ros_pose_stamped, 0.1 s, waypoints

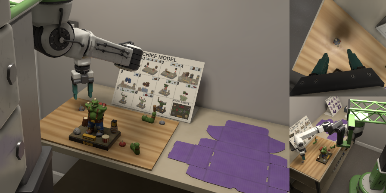R 835 -9 938, -1 0 -100, 43 -90 0, 60. Base. Camera -626 -253 1651, 90 -3 -43, 0 -100 7
pose: {position: {x: 0.8351, y: -0.0088, z: 0.9381}, orientation: {x: -0.976, y: -0.218, z: 0.007, w: 0.001}}
gripper: {position: 0.0595}
base: {forward: 0.0000, left: 0.0000, turn_left: 0.000}

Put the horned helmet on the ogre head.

pose: {position: {x: 0.8541, y: 0.0006, z: 0.9030}, orientation: {x: -0.965, y: -0.261, z: 0.001, w: 0.002}}
base: {forward: -0.0003, left: 0.0003, turn_left: 0.000}
